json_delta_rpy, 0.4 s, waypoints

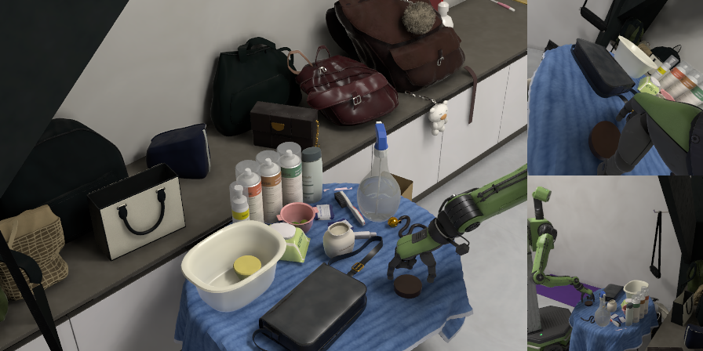R 305 -314 42, 0 -1 -100, 95 -31 0, 53, tips 15 0 124, 15 93 125, 6 44 74, -10 40 66. Camera 804 958 1363, -10 -79 -60, -99 16 -5

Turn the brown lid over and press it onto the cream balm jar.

{"arm": {"position": {"x": 7.0, "y": -0.7, "z": -21.9}, "rotation": {"roll": 0.1, "pitch": 0.1, "yaw": -0.5}, "grip": 0.41, "thumb": {"thumb_x": 0.1, "thumb_y": 7.8, "thumb_z": 0.5}, "index": {"index_x": 0.0, "index_y": -10.0, "index_z": 0.0}, "middle": {"middle_x": 0.0, "middle_y": -0.4, "middle_z": -0.3}, "ring": {"ring_x": 0.0, "ring_y": 0.0, "ring_z": -0.5}}}
